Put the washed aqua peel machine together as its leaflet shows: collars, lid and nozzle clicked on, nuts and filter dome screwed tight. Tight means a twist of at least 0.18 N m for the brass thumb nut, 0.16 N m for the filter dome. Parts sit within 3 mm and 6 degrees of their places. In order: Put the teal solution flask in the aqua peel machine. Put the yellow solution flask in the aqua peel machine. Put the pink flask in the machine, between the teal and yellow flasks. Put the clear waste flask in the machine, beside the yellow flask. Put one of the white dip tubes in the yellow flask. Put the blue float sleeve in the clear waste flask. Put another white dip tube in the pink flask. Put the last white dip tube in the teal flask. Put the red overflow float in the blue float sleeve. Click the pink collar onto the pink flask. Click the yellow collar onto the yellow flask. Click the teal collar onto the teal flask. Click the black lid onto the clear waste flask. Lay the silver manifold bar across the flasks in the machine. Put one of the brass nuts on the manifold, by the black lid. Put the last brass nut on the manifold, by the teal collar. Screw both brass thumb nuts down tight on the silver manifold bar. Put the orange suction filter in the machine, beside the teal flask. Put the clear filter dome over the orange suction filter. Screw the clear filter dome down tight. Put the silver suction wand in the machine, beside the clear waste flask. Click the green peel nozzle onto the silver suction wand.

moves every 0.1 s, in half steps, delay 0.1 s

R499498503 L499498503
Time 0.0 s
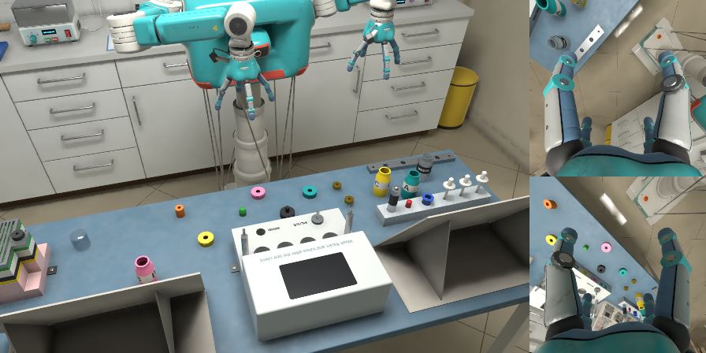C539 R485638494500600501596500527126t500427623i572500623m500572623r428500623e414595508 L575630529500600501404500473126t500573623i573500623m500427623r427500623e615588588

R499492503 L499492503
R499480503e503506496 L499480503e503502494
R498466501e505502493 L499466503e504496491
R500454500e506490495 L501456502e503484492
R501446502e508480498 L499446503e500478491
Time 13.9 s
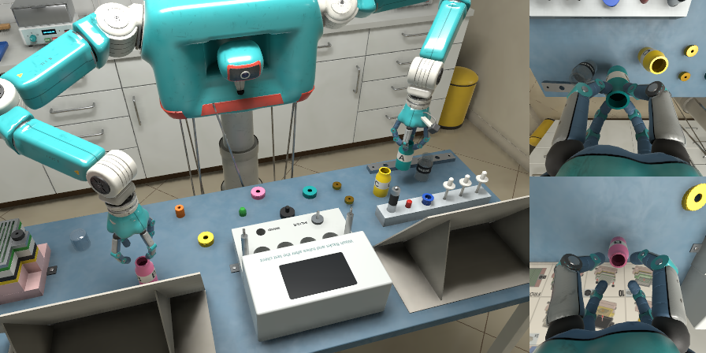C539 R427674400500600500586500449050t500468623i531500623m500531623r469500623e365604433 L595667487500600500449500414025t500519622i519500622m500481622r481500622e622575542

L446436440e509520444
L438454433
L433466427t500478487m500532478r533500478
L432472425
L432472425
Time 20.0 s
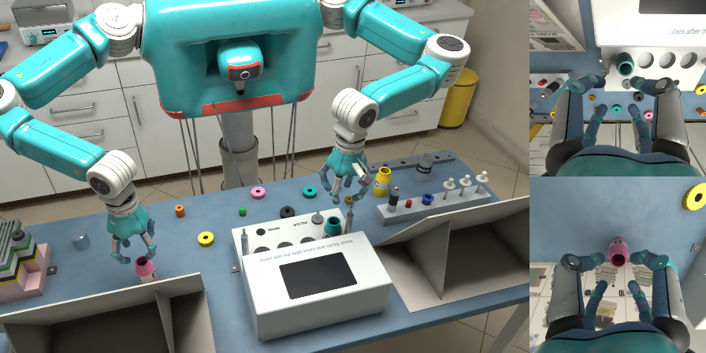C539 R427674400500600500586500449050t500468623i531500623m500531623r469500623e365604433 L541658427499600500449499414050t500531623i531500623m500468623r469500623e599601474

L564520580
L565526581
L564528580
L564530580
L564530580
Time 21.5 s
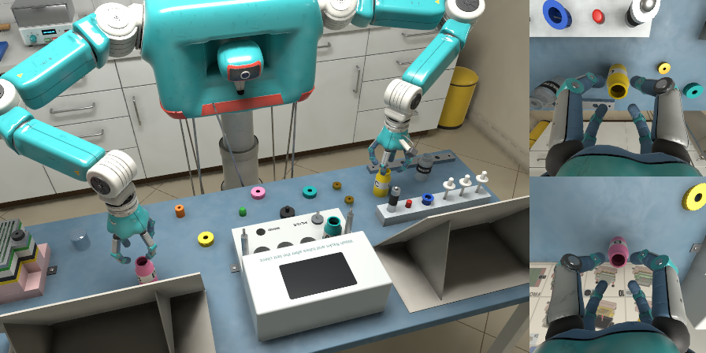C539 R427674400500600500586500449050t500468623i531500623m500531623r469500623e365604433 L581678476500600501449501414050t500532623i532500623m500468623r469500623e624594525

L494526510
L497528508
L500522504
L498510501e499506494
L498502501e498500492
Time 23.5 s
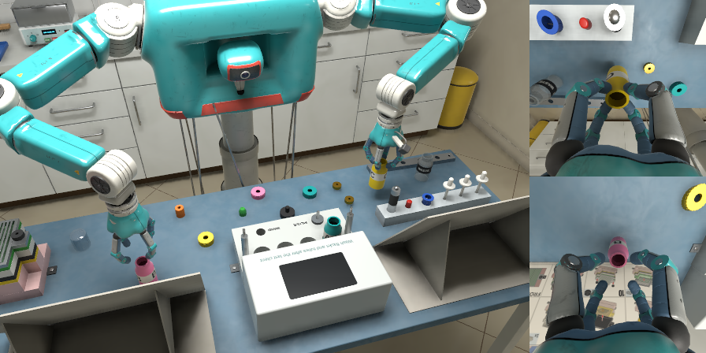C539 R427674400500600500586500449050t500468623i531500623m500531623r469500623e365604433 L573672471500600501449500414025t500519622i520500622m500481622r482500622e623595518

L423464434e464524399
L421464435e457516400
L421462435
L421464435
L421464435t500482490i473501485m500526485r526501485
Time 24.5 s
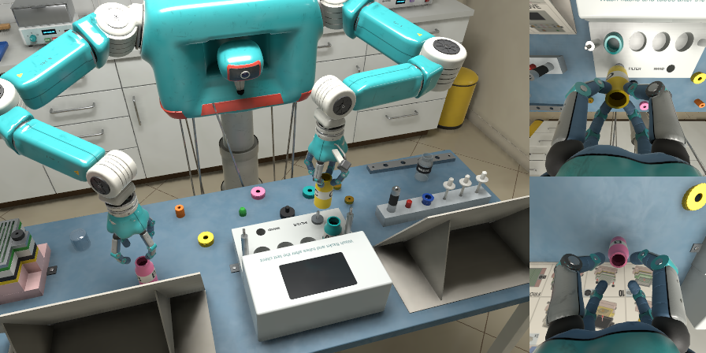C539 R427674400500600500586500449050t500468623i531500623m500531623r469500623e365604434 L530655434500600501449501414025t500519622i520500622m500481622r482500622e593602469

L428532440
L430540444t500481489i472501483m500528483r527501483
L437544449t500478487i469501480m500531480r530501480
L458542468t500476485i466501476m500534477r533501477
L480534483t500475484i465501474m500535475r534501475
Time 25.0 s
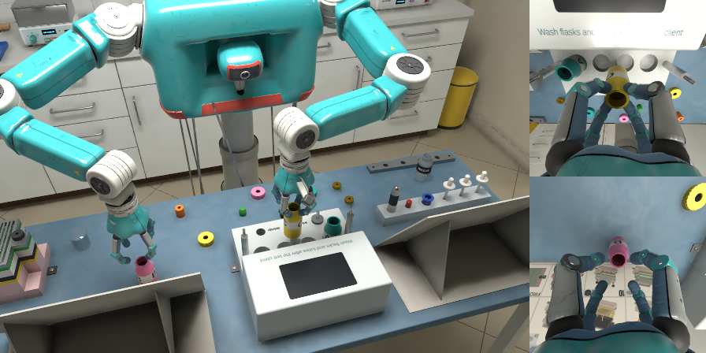C539 R427674400500600500586500449050t500468623i531500623m500531623r469500623e365604433 L512664418500600502449501414025t500519622i520500622m500481622r482500622e571606458

L493518495i465501474r534501475
L498504501i465501474r534501475
Li465501474r534501475
hold
Li465501474r534501475
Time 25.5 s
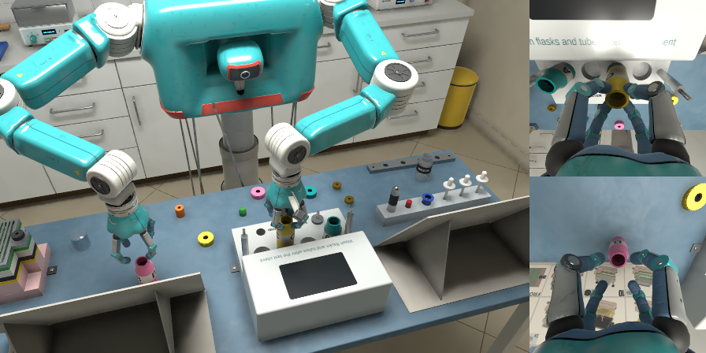C539 R427674400500600500586500449050t500468623i531500623m500531623r469500623e365604433 L509669416500600501449501414025t500519622i520500622m500481622r482500621e567609457

Li465501474r534501475
R501504502 L501502502i465501474r534501475
R502516504 L501510502497500499500i465501474r534501475
R502530504 L501516502i465501474r534501475
R501538502 L499516503i465501474r534501475
R500536500 L501516502i465501474r534501475
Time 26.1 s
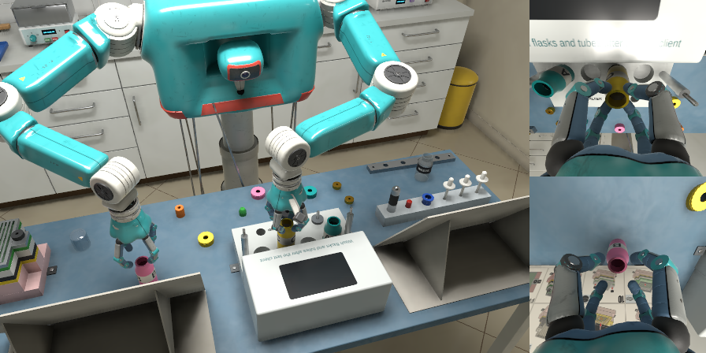C539 R428678400500600501586501449050t500468623i531500623m500531623r469500623e365606434 L509672416500600500449500414025t500519622i520500622m500481622r482500621e567610458

R501528502 L501518502i465502474r534502475
R501516502t500508500i491500500m500491500r509500500 L501518502i465502474r534502475
Rt500512500i488500500m500488500r512500500 L499518503i465502474r534502475
Rt500505500i496500499m500496499r504500499 L499512503i465502474r534502475
Rt500510496i485500494m500485494r515500494 Li465502474r534502475
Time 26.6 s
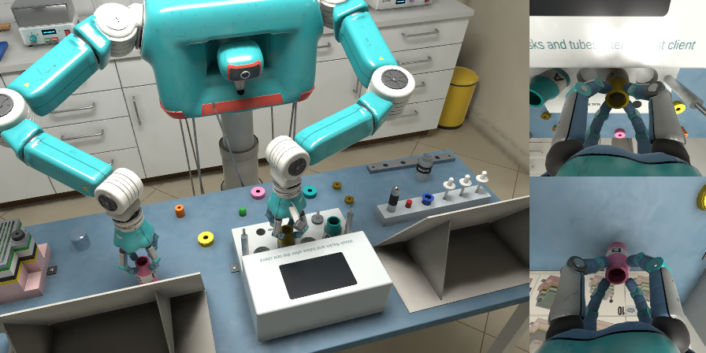C539 R428685400500600500586500449034t500477623i524500624m500524624r476500624e367610434 L509678416500600500449500414025t500519622i520500622m500481622r482500621e567613458

Rt500503500i496500500m500496500r504500500 Li465502474r534502475
Rt500511496i485500494m500485494r515500494 Li465502474r534502475
Rt500521488i470500481m500470481r530500481 Li465502474r534502475
Rt500528480i461500468m500462468r539500468 Lt500486493i480501489m500520490r519501490
Rt500525484i465500474m500465474r535500474 Lt500499500i499500500m500501500r501500500
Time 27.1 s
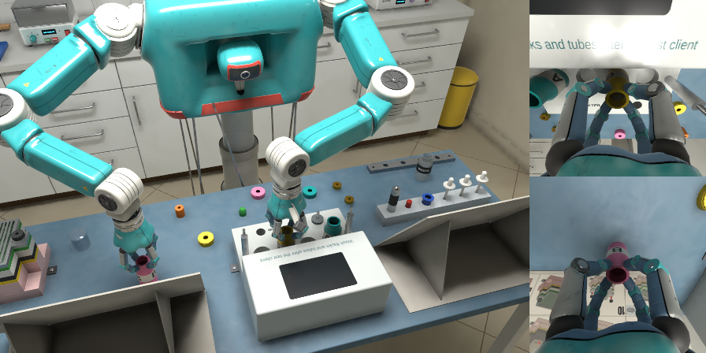C539 R428685400500600500586500449025t500481622i519500622m500519622r481500622e367610434 L509678416500600500449500414025t500519622i520500622m500481622r482500622e566613458

Rt500523485i467500476m500467476r534500476 Lt500501500i501500500m500499500r499500500
Rt500524485i466500475r534500475 Lt500502500i502500500m500498500r498500500
Rm500466475 Lt500503499i503500499m500497499r497500499
Lt500505500i505500500m500494500r494500500
Lt500506501i505500501m500494501r493500501
Lt500504501m500495501
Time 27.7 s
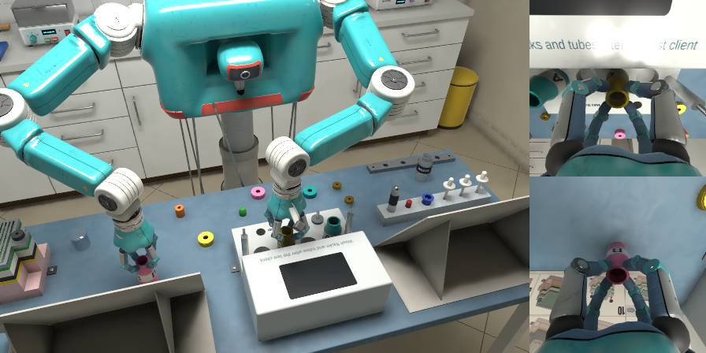C539 R428685400500600500586500449024t500481622i519500622m500519621r481500622e367610434 L509678416500600500449500414034t500524622i525500622m500476622r477500622e566613458

R499488503
R501472502
R511450503 Lt500501500
R528432506 Li501500500r499500500
R548426511e522472477 L500488500
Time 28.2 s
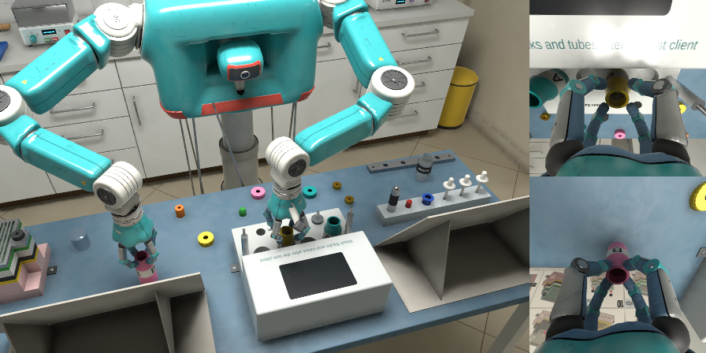C539 R429679401500600500586500449024t500481622i519500622m500519621r481500622e366607433 L509678416500600500449500414043t500528623i528500623m500472623r472500623e566613458

R569430516e538474469 L500472500
R582434518500502500500 L505454504t500503500i503500500m500497500r497500500
R587436520 L513442511r497500500
R589436519500500500500 L527446522m500497500
R589434519 L543460534
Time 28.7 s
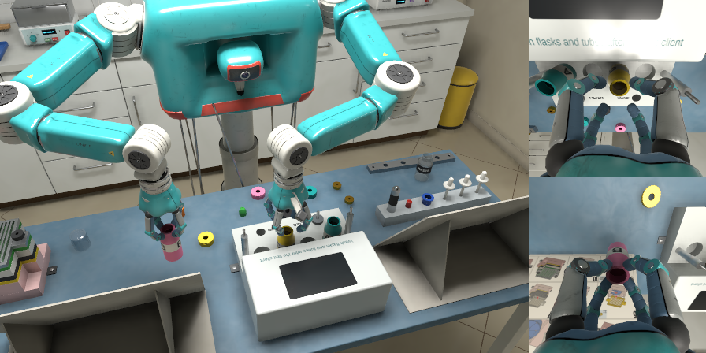C539 R448661404500600500586500448024t500481622i519500622m500519621r481500622e378601425 L510669417500600500449500414048t500531623i530500623m500470623r470500623e569609458

R589434519 L562476546
R587436520 L578488559
R592442520 L585494564
R596454520 L586496566
R600472520 L588496565
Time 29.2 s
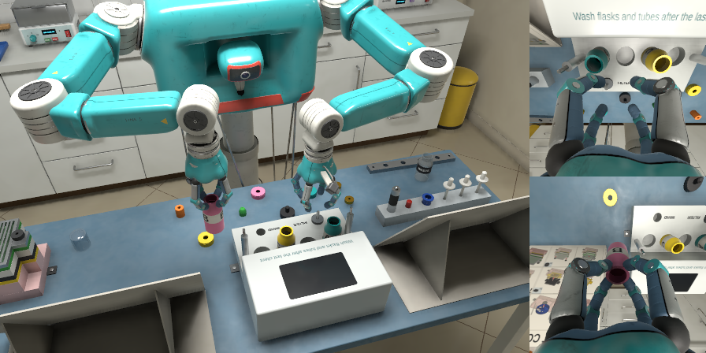C539 R470645409500600500586500449024t500481622i519500622m500519621r481500622e401596418 L526664428500600499449499414050t500531623i531500623m500468623r469500623e590606467

R604490523499500498500 L588498565
R604506523 L588502565
R604516523 L588504565
R601522522 L585504564
R599526521e595502532 L586504566
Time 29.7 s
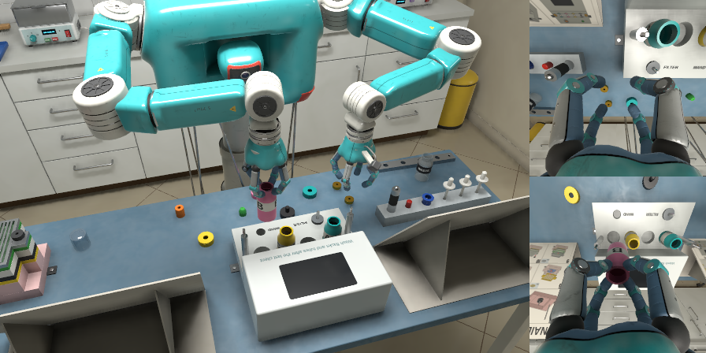C539 R502643415500600500586500449024t500481622i519500622m500519621r481500622e429595419 L553664447500600499449499414050t500531623i531500623m500468623r469500623e611602489

R586532518 L588506565
R568542514 L588506565
R543558509 L585508564
R521572505 L585510564502500499500
R506570503 L585512564
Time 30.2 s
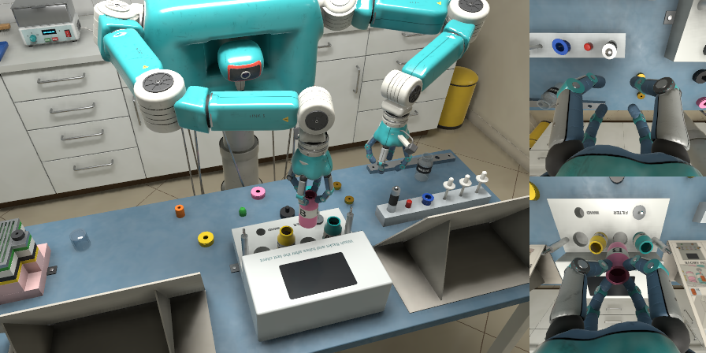C539 R523655419500600500586500449024t500481622i519500622m500519621r481500622e450599428 L577667465500600500449500414050t500531623i531500623m500468623r469500623e623592517

R501556502 L587514563
R500534500 L587516563
L587516563
L583516560
L577518557
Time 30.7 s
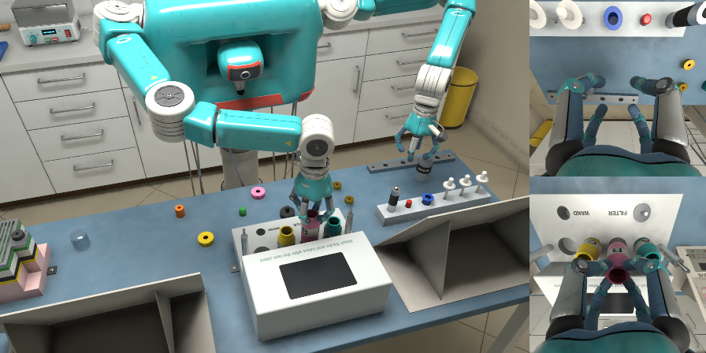C539 R524668419500600500586500449024t500481622i519500622m500519621r481500622e452606431 L601671482500600500449500414050t500531623i531500623m500468623r469500623e623578538

L560522546
L537526528
L518520513
hold
hold
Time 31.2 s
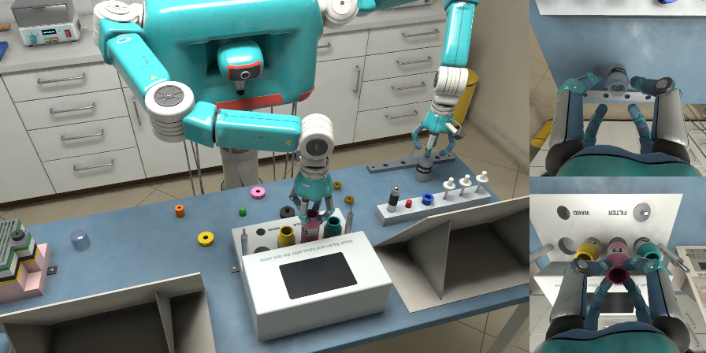C539 R524668419500600500586500449024t500481622i519500622m500519621r481500622e452606431 L615678492500600501449500414050t500531623i531500623m500468623r469500623e622574544

R499498503
L498498501
hold
L498500501
R499504503 L496512505
R499512503503500501500 L494524505
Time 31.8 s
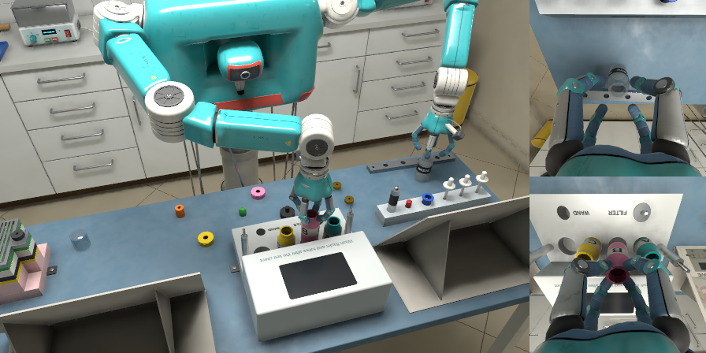C539 R524668419500600500586500449024t500481622i519500622m500519621r481500622e452606431 L615678492500600501449501414050t500531623i531500623m500468623r469500623e622575544

R501516502 L496526505
R501514502503500501500 L499522503t500497500i496500500m500505500r504500500
R499514503 Lt500489500i488500500m500512500r512500500
R499514503 Lt500489500
R499516503 Lt500496499i494500498m500507498r506500498
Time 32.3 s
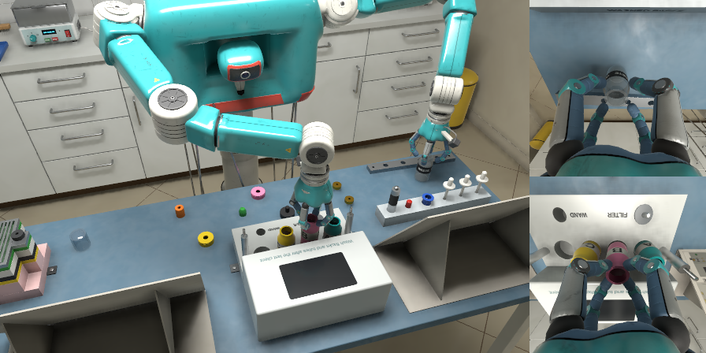C539 R524672419499600502586501449024t500481622i519500622m500519621r481500622e453608432 L614684493500600501449501414042t500528623i528500623m500472623r472500623e623579542

R498518501 L498498501t500486494i479500490m500522490r521500490
R500518500 Lt500497499i494500498m500506498r505500498
R500516500 Lt500486494i479500490m500520490r520500490
R499510503 Lt500476486i466500477m500534476r534500477
Lt500471480i460500467m500540467r540500468
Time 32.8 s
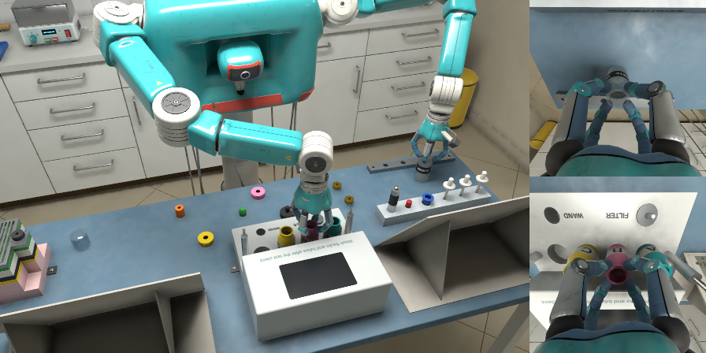C539 R524678419499600502586501449024t500481622i519500622m500519621r481500622e454611434 L614684493500600501449501414027t500520622i520500622m500480622r480500622e623579542

Lt500472481i462500469m500538469r538500470
L501498502t500474483i463500472m500537472r536500473
Rt500518490i473501482m500473483r528501482 L501494502t500475485i465500474m500535474r535500475
Rt500506498i490500496m500490496r510500496 L498480501t500476485i465500475r534500476
Rt500499500i501500500m500501500r499500500 L494464497i466500475m500534475
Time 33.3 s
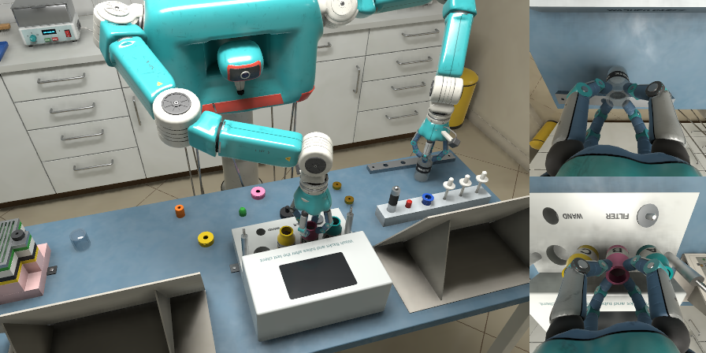C539 R524678420499600502586501449024t500481622i519500622m500519621r481500622e454611434 L614684493500600501449501414024t500519622i519500622m500481622r481500621e623579542

Rt500498500i502500500m500502500r498500500 L483454489
Rt500497500i503500500m500503500r497500500 L468448478
Rt500497500i503500500m500503500r497500500 L448456464
R500496500t500494500i506500500m500506500r494500500 L429466454t500477486i466500476m500534476r533500477
R500482500i505500501m500506501r495500501 L418472446e511532452
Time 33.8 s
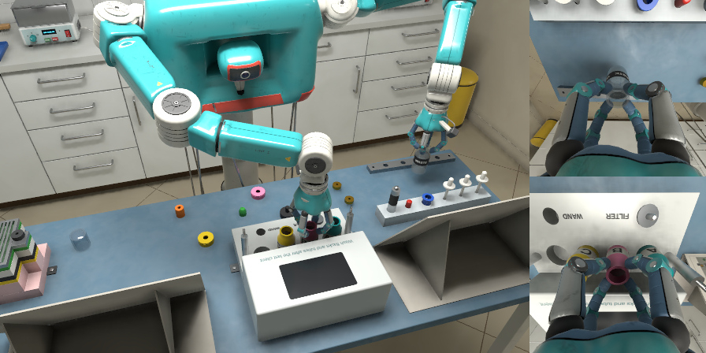C539 R524678420499600502586501449032t500477622i523500622m500522622r477500622e454611434 L607673488500600501449501414025t500519622i519500622m500481622r481500621e622575542

R498464501t500495501i506500501m500506501r495500501 L414474443
R490450503t500491501i510500501m500510501r490500501e483472480 L414474443m500533476
R480446506 L414474443501500502500
R464456512 L413472441
R446474517 L412474444
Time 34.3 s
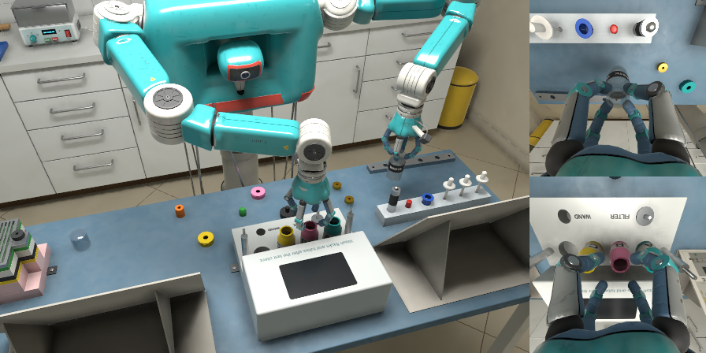C539 R522669420500600501586501449053t500466623i533500623m500533623r467500623e450606430 L584666472500600501449501414025t500519622i519500622m500481622r481500622e624586526

R426490523t500499500 L412474444
R413500527 L412472444
R403506530 L412472444
R401506531e406506479 L415474445e453518401
R401506531 L415474445
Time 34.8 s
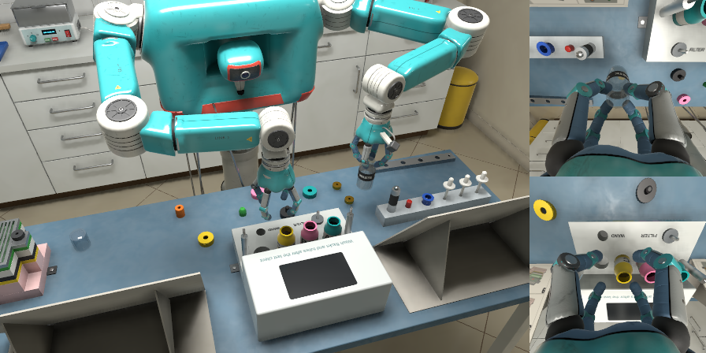C539 R501667426500600501586501449058t500464623i536500623m500536623r464500623e428608421 L560659456500600501449501414025t500519622i519500622m500481622r481500621e617597499

R403504530 L415472445
R403504530500500500500 L412472444
R403506530 L412474444
R403506530 L413474446
R403506530 L415474445
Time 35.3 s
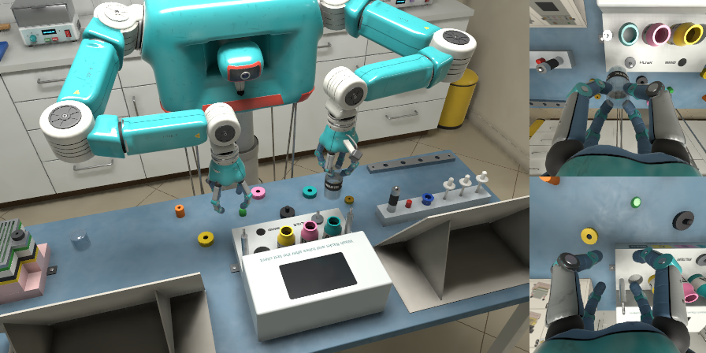C539 R477668433500600501586500449058t500464623i536500623m500536623r464500623e402609420 L539653442500600501449501414025t500519622i519500622m500481622r481500621e600599474

R411508528 L415480445
R421510525 L412486444
R444514518 L412492444
R469516509 L415496445
R487510505 L421502448
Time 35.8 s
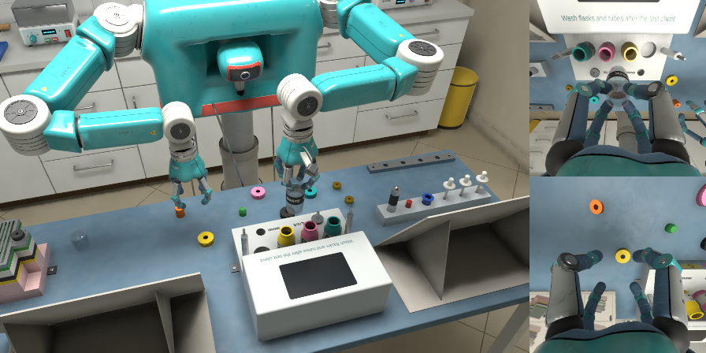C539 R452672440500600501586500448058t500464623i536500623m500536623r464500623e381609426 L512649424500600501449501414025t500519622i519500622m500481622r481500621e576598458

L431508455
L448522466
L466540477
L483562489
L494572497
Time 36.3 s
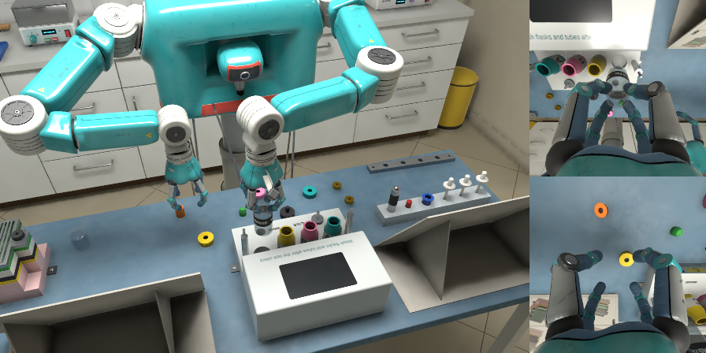C539 R450674440500600501586501449058t500464623i536500623m500536623r464500623e379609427 L496655413500600501449501414025t500519622i519500622m500481622r481500621e555599452

L498562501
L499544503
L499520503
hold
L501498502
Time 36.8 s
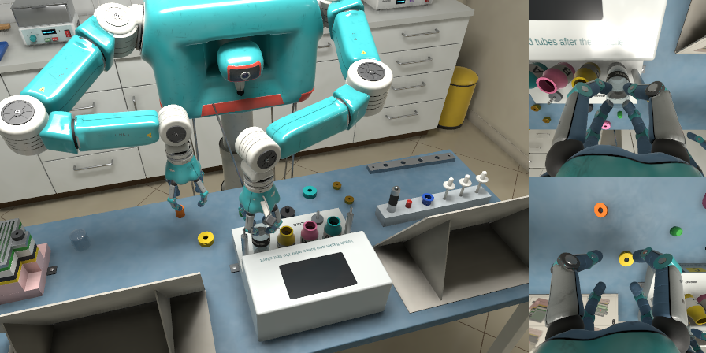C539 R450674440500600501586501449058t500464623i536500623m500536623r464500623e379609427 L495669412500600501449501414025t500519622i519500622m500481622r481500621e553607454

hold
hold
hold
L502504504497500499500
L505512504496500500500
L504514503
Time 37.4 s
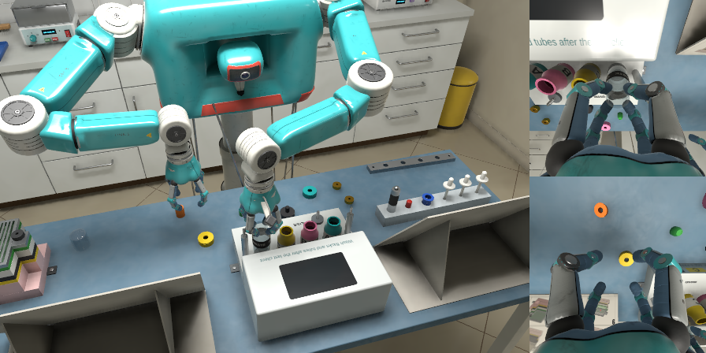C539 R450674440500600501586501449058t500464623i536500623m500536623r464500623e379609427 L495670412500600500449500414025t500519622i519500622m500481622r481500621e553607454

L501514502
L498516501
L499520503
L499518503
L501516502
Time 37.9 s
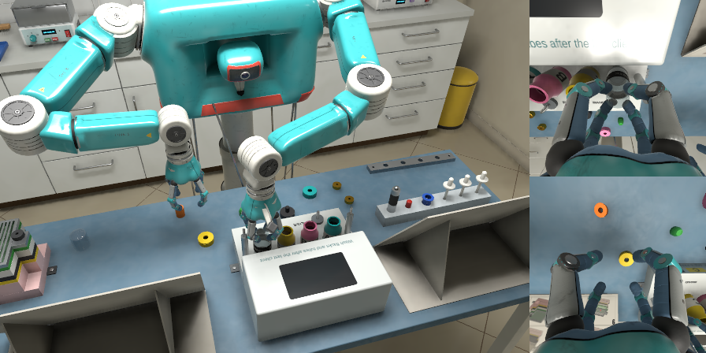C539 R450674440500600501586501449058t500464623i536500623m500536623r464500623e379609427 L495676412500600499449499414025t500519622i519500622m500481622r481500621e553610455

L500508500
hold
hold
L499496503
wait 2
Lt500488494i481499490m500519490r518499491
Lt500499500i499500500m500501500r501500500
